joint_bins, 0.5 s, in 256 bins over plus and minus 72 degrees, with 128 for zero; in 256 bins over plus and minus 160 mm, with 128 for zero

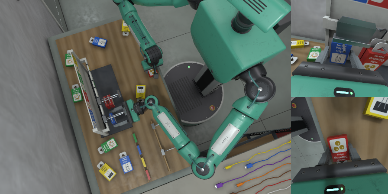R joints 61 41 -85 135 65 -95 7, 360 -129 901, 0 -1 -100, 100 -9 0, 51. L joints 61 31 -87 112 -16 -75 89, 667 58 1004, 98 -9 -20, -9 -100 1, 62. Torso joints 676. Base. Camera 596 251 2051, -11 -21 -97, -90 44 1

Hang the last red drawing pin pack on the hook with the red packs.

135 125 129 132 128 124 124 109 125 133 127 142 128 119 127 143 127 128 128 128
